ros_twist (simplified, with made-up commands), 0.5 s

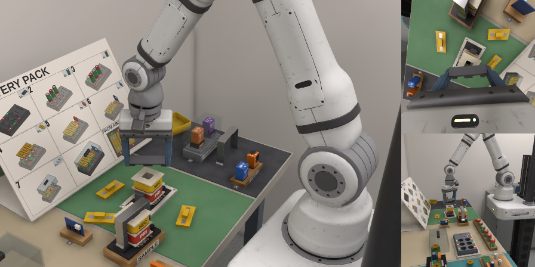R 482 21 116, 1 -1 -100, 80 59 0, 80. Base. Camera -185 771 820, 48 -69 -54, -81 -58 2

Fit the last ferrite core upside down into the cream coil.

twist: {linear: {x: 0.003, y: -0.004, z: 0.010}, angular: {x: 0.30, y: 0.32, z: 0.56}}
gripper: {position: 0.070}
cmd_vel: {linear: {x: 0.000, y: 0.000}, angular: {z: 0.000}}
